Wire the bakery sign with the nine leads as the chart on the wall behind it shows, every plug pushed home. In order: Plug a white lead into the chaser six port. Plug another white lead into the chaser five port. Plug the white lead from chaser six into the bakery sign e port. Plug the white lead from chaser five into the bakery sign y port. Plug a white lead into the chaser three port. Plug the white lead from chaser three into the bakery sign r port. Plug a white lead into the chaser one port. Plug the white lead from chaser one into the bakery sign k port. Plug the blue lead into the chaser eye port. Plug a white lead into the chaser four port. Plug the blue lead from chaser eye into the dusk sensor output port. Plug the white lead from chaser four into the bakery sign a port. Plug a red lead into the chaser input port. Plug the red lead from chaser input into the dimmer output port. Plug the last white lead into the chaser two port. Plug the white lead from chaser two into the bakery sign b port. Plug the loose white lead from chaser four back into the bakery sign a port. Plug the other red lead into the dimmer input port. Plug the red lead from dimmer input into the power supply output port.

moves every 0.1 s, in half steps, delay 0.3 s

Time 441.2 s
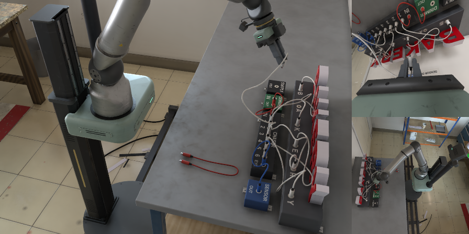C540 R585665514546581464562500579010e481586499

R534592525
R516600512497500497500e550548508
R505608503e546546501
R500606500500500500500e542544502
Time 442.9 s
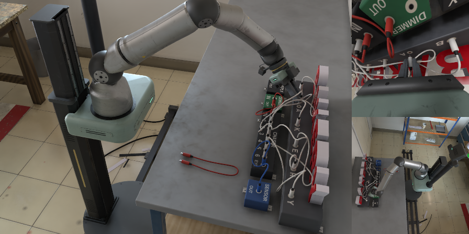C540 R606712523552572454566500575010e515616508

R500516500
R500520500
R500522500
R500522500
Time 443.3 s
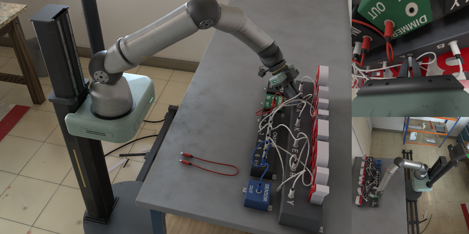C540 R606714523553571454566500575010e516617509

hold
hold
R500506500
R500500500
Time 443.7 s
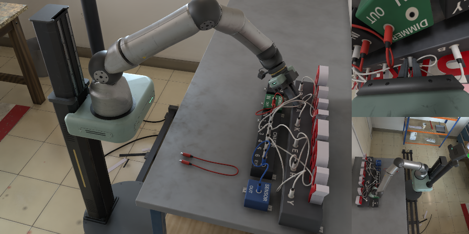C540 R606716523553571453566500575010e517618510

R500498500
hold
hold
R500498500500500500514
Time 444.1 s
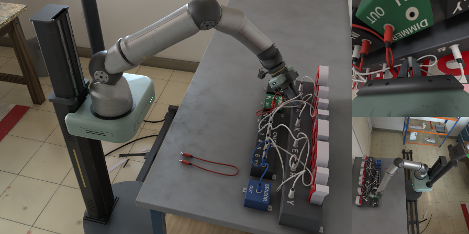C540 R606716523553571454566500575010e517618509

R500498500500500500513
hold
hold
R495490504
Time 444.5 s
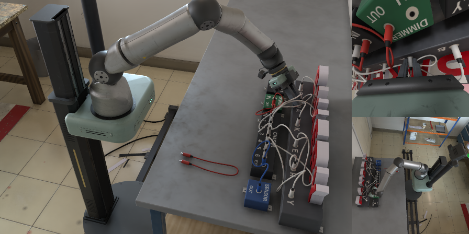C540 R606716523552572454566500575024e517618509

R488474510e488484495
R478452519503500503500
R467434528509498508500
R454430530513496515500
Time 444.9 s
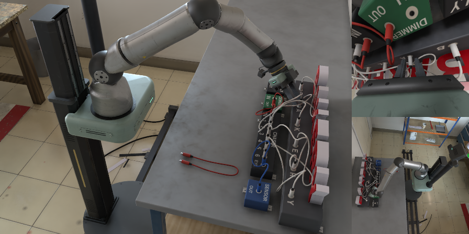C540 R606714523552572454566500575023e516617509

R442440517519494522500
R436464494522494527507
R431488470523494529500e456472434
R432504457523492529500e459484424
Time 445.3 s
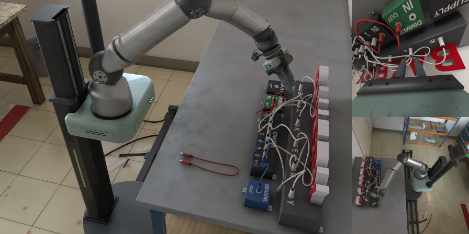C540 R597701529547579461564500577023e509608507

R430508453523492529500e462492426
R428508454521492531500
R430508453521494531500
R430508453521494531500
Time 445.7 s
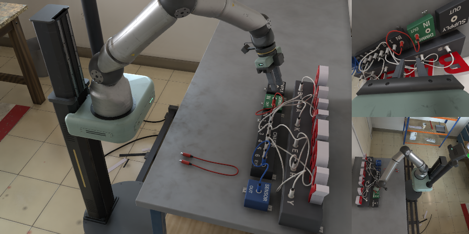C540 R582698522531592477560500580030e499600494

R428506452521492531500e469516428
R428506452521492531500e471522427
R428506452520494532500e473524435
R428506452520494534500
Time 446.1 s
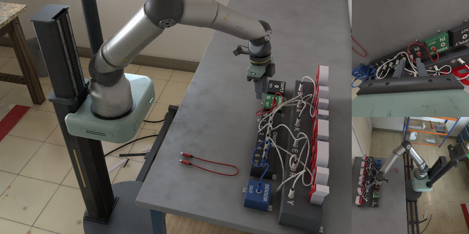C540 R567699512510599493556500583030e490600480

R428504452520492534500
R427506450518492532500
R425512449518492532500
R424522447518494534500e481538449
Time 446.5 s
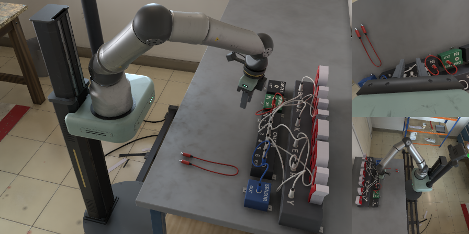C540 R551700502486599508551500586030e484604465

R422534445518494532500e485546448
R424544445515492531500e487546454
R424552447513492530500e492548459
R429556450512494526500e493548460
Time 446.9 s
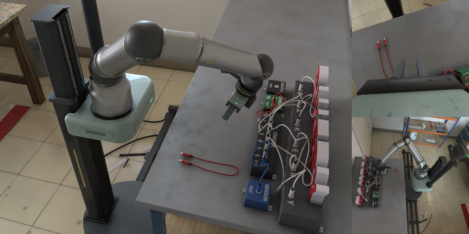C540 R535703491463591520547500589030e479611455

R432558451511496524500e491548463
R442550458508496521500e496544472
R460536468506496515500
R474522481503498510500
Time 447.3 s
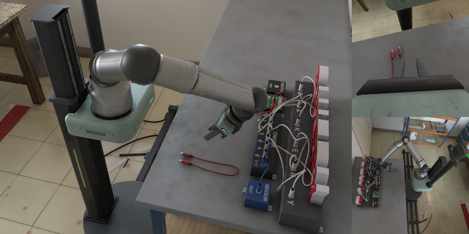C540 R518715479444578526542500591030e476621445

R487512489502498506500
R495506497
hold
R500500500
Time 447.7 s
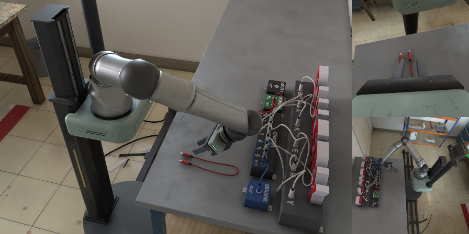C540 R510722473436571528540500592030e475628440

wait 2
R489510505500500500491
R476522511
R468530513
R469532515500498500500
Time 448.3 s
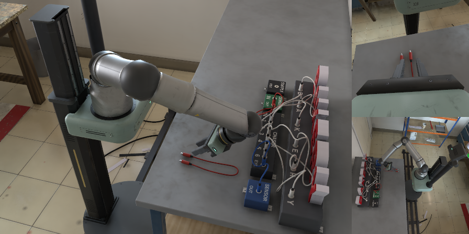C540 R510722473435571528540500592030e475629440

R478530510e497516490
R489524505
R496516501
R498510501
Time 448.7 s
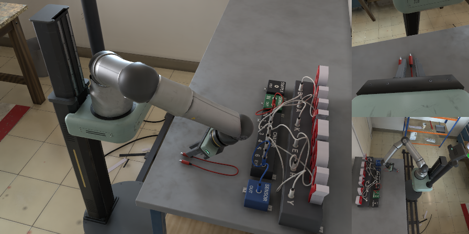C540 R504728476435571528539500592021e474630439

hold
hold
R500500500500500500479
hold
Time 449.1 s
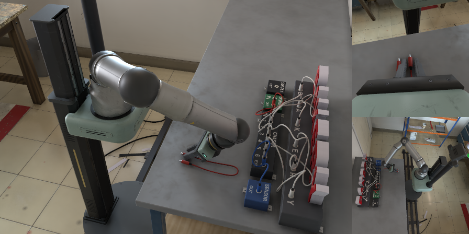C540 R502732476435571528539500592021e475633438

hold
hold
hold
hold
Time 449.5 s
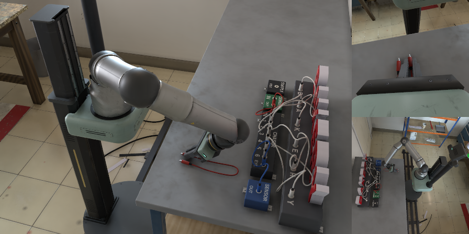C540 R502732476435571528539500592010e475633438

R504480499499502496500
R510460499495502491500
R520444513491502482500e472442518
R532440530488504474500
R541456549487506470500
R547476563487506468500
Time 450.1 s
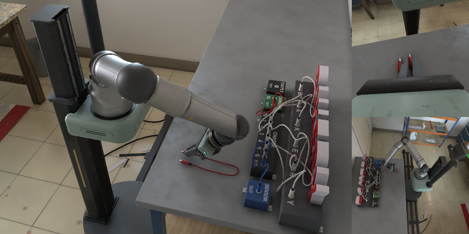C540 R503728476438573527540500592010e473628439

R551484571487504468500e509456537
R550486573486506467500e509458539
R552486572486506467500e514454548
R552486572484506467500e519452557
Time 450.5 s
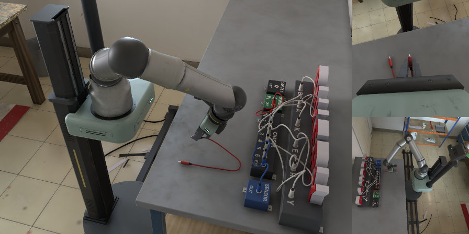C540 R512719486456587521543500590010e469614446

R552484572484506467500
R550484571484504467500
R550484571484504467500
R552482571485504469500e523456587
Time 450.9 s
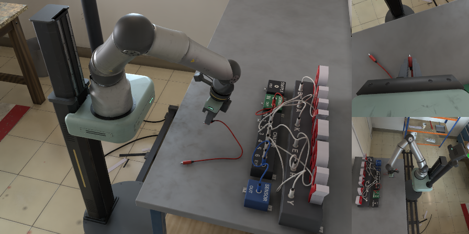C540 R521716500476596513546500589010e473605457

R552482571483504470500e524464589
R553482568482506468500e523468595
R555482567482506468500e523476595
R559484562482504468500e529488585
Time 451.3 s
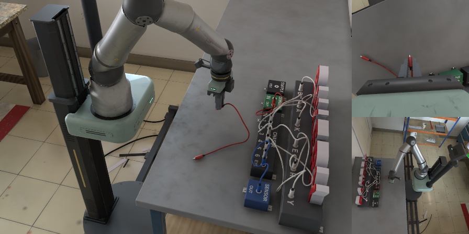C540 R534712518504600499549499587010e478594476

R567486558482504468500e538502574
R573490552480506468500
R584496540481506470500
R596500531481504470500
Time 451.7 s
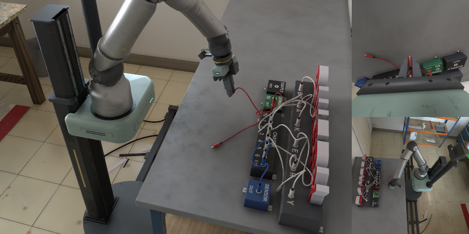C540 R546708532527595485552498585010e484589495

R603506516482504472500
R604512506485504475500e563556530
R593520498486502479500e558558521
R577528492487502483500
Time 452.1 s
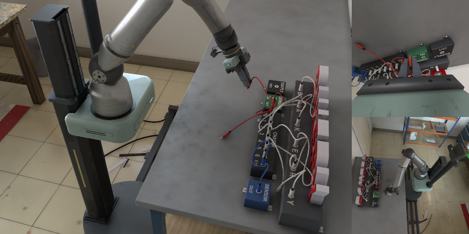C540 R565707542547584471555498584011e496595509

R550534492493502490500
R524536491
R508524491
R503514495
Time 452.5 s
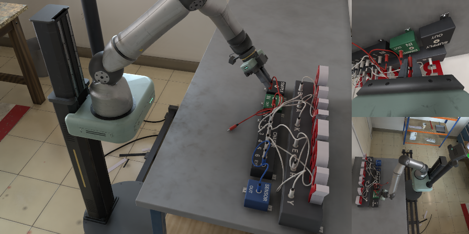C540 R585711543558572462556498583011e508607515

hold
hold
R500500500
hold
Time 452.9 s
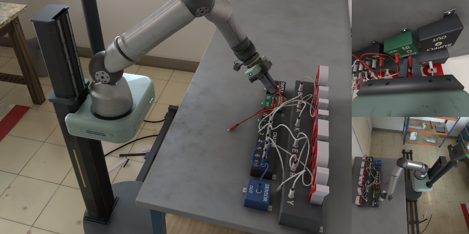C540 R588716542560570461556498583011e512611516

R500502500
R500506500498500501500
R499510498496500501500
R499512498
R500514500
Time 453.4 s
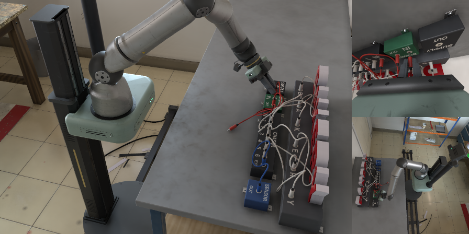C540 R588717542559570461556498583011e512611516

R500518500
R500520500
R500520500
R499520498501500504500
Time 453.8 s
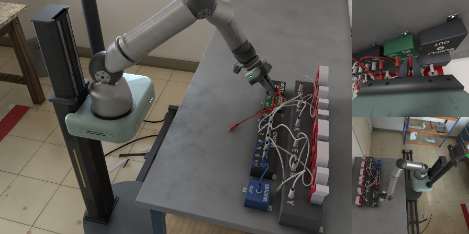C540 R588719542559570460557499582011e514613517

R499516498
hold
R500506500
R500500500
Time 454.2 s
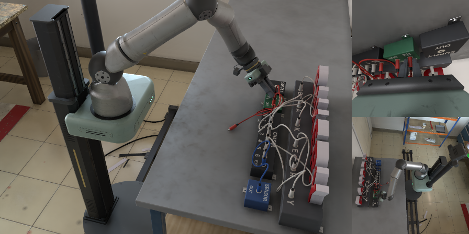C540 R588721542560569459556500583011e515614517

R500498500
hold
hold
R498498501500500500515
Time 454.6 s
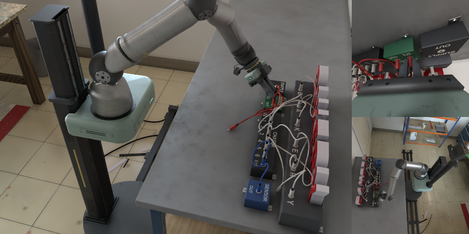C540 R588721542559570460557500582011e514614517

R498498501500500500512
hold
hold
R496490501
R488474508
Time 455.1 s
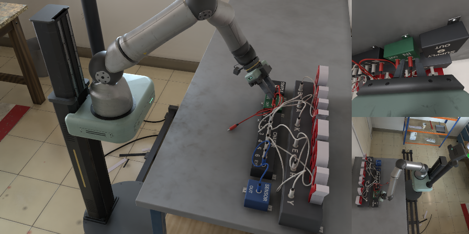C540 R588721542559570460556500583022e514614517

R474456518503496503500
R459442531507492510500
R451446526509488516507e455448475
R454464513510482522500
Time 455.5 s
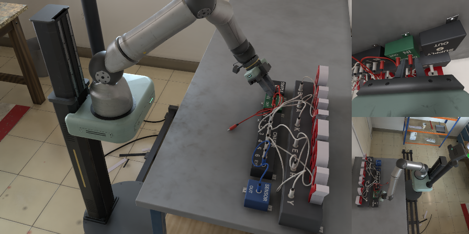C540 R587718543559570460556500583023e513612517

R465482493514480525500
R474496481514480527500
R478504473513480530500
R479506471512480528500
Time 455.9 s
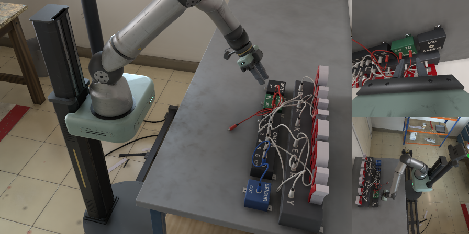C540 R577707548554579470548500588030e503601512

R479504471510480528500
R477504469508478529500
R477504469508478529500e498526430
R477502469508480529500
